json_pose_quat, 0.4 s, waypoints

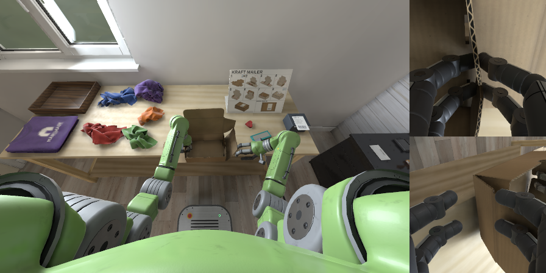R 423 -202 893, 6 68 -73, 7 72 69, 38, tips 18 -28 145, 18 26 145, -18 27 145, -18 -26 145. L 491 117 834, 0 0 -100, 0 100 0, 0, tips 19 5 146, 18 -7 145, -18 -5 146, -18 7 146. Base. Head 0 58. Camera 101 -1 1601, 53 0 -85, -1 -100 0
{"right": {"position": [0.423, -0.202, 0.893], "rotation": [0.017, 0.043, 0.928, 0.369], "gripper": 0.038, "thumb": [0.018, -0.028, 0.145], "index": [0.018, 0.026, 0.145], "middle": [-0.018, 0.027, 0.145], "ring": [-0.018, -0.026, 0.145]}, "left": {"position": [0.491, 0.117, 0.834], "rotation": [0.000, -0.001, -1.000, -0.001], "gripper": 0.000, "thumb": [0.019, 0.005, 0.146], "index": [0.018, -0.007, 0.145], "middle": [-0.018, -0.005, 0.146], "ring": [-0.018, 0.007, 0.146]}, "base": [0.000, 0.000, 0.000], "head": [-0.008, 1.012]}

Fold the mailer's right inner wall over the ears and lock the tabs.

{"right": {"position": [0.440, -0.243, 0.869], "rotation": [0.037, 0.090, 0.925, 0.367], "gripper": 0.046, "thumb": [0.018, -0.031, 0.147], "index": [0.018, 0.031, 0.147], "middle": [-0.018, 0.031, 0.147], "ring": [-0.018, -0.031, 0.147]}, "left": {"position": [0.490, 0.117, 0.831], "rotation": [0.002, 0.001, -1.000, -0.001], "thumb": [0.020, -0.024, 0.126], "index": [0.017, 0.035, 0.113], "middle": [-0.019, 0.037, 0.115], "ring": [-0.019, -0.037, 0.109]}}
